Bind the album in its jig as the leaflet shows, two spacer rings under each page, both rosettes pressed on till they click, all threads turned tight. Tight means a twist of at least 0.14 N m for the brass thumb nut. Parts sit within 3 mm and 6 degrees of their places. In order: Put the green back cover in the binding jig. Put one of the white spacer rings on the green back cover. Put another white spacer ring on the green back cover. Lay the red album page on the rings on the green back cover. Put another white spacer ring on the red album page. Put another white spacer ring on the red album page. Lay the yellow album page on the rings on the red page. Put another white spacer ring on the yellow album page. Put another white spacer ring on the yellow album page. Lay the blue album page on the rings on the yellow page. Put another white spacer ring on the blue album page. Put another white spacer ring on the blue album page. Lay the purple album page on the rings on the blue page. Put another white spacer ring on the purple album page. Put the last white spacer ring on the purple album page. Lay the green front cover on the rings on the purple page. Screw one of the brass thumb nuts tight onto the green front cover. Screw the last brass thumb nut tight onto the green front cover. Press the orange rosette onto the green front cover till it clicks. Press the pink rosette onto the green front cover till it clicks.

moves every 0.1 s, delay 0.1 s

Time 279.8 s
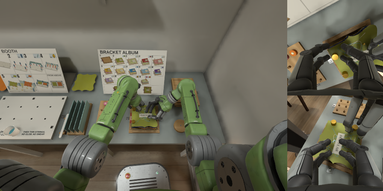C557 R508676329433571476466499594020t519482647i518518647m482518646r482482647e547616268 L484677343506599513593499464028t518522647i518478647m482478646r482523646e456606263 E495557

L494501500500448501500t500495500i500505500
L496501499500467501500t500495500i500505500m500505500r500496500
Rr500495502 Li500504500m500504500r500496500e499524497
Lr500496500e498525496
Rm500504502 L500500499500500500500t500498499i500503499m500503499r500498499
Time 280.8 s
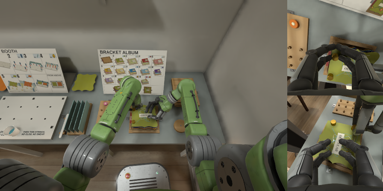C557 R508676329433571477466499594020t519482647i518518647m482518646r482482646e547616268 L482678343499599514599500511000t518508643i518495642m482485646r482517646e457605263 E495557

L507500497500556500500
L506500496500556500500r500496501
L505501495500556499500m500503500
L504501494500557500500m500504499r500495499
Rm500504501r500494502 L503502493500557500500m500505499
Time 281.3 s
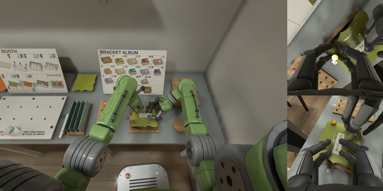C557 R508676329433571477466499594020t519482647i518518647m482518647r482482647e547616268 L486678342512599508559500419012t518514646i518486646m482483648r482517648e456608263 E495557

L501502493499556500500r500494498
L500502492499557500500m500505498
L498502492500557500500m500506498r500493498
L497502493500556500500
L495501494499556500500r500493498
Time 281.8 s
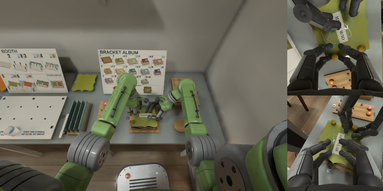C557 R508676329433571477466499594020t519482647i518518647m482518647r482482647e547616268 L487678337512599495458500409012t518514646i518486646m482484647r482516647e456610267 E495557

Rr500493502 L494501495499556500500m500507498r500492498
L494501496499557500500
L493501496499557500500m500508498r500492497
L493501497500556500500r500491497
L493501499500556500500
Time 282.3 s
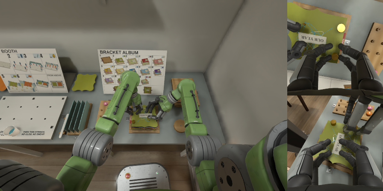C557 R508676329433571477466499594020t519482647i518518647m482518647r482482647e547616268 L483678335501599486400500492012t518514646i518486646m482484647r482516647e458612270 E495557

L493501500500557501500m500509497
L493501502500557501500r500491496
Rm500503501 L494501504500557501500r500490496
Rr500494502 L496501506500556500500r500488495
L499501507500556500500m500510497
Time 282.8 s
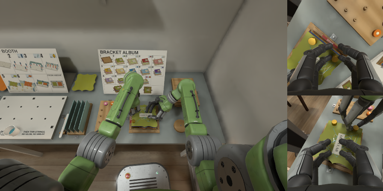C557 R508676329433571477466499594020t519482647i518518647m482519647r482482646e547616269 L479678337488599493445499583012t518514646i518486646m482485647r482517647e460618270 E495557

L503501508500557499500m500508497
L505501508500557500500
Rr500495502 L506501506500557500500t500503500i500496500m500503498r500492497
L507501505500557500500t500508500i500492500m500498498r500497497
Rm500502501 L506501504500553500500m500497498r500497497
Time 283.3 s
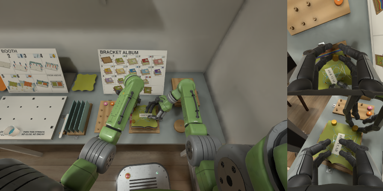C557 R508676329433571476466499594020t519482647i518518647m482519647r482481646e547616268 L479678341488599507545500589016t518516646i518484646m482485646r482518647e459625266 E495557

L503500501500534500500i500495500m500496498r500498497
Rr500496502 Lm500496500r500498499
Lm500495502r500499499
L500500500
Lr500499500
L500499499500496500500
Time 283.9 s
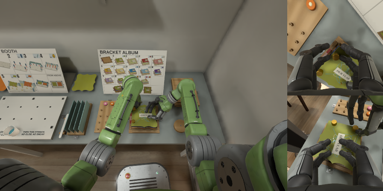C557 R508676329433571477466499594020t519482647i518518647m482519647r482481647e547616268 L480678342491599511576500564028t518522646i518478646m482479646r482520645e458628264 E495557

Rm500501501 L498498497500477500500
L496497495500456500500r500500501
L497498493500446500500
Rr500496502 L498499492500444500500
L499500493500443500500r500500501
